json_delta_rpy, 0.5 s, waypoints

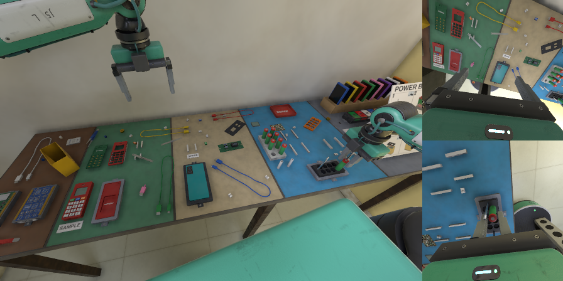R 298 -617 74, 1 0 -100, -99 14 -1, 25. L 578 -4 319, 0 0 -100, 0 -100 0, 110. Base. Camera 129 -29 559, 65 -23 -73, -33 -94 0

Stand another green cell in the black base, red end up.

{"right": {"position": {"x": 1.1, "y": 2.5, "z": 36.5}}, "left": {"position": {"x": 0.0, "y": 0.1, "z": 0.1}}, "base": {"forward": 0.0, "left": -0.1, "turn_left": 0.0}}
